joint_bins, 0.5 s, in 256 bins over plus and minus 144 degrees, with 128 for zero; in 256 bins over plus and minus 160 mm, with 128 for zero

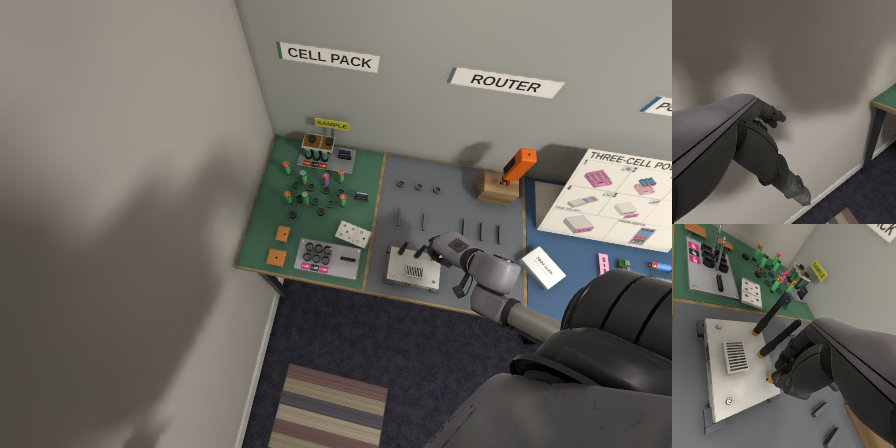R joints -46 23 99 -14 -17 40, 199 -410 78, 3 -5 -100, 99 -13 4, 7, tips 15 36 123, 21 57 125, 5 59 125, -12 43 56, -28 40 50. L joints -63 8 141 -15 -35 49, 195 293 269, 22 -20 -96, -89 -45 -11, 96, tips 15 12 123, 26 -105 124, 5 -106 125, -16 -106 122, -40 -102 103. Torso joints 675. Base. Camera 202 -37 960, 27 -24 -93, -66 -75 0

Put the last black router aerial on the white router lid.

128 128 127 131 129 126 0 128 128 128 128 128 128 128 128 128 128 128 128 128 128 128 128 128 128 128 128 128 255 128 128 128 128 128 128 128 128 128 128 128 128 128 128 128 128 128 128 128
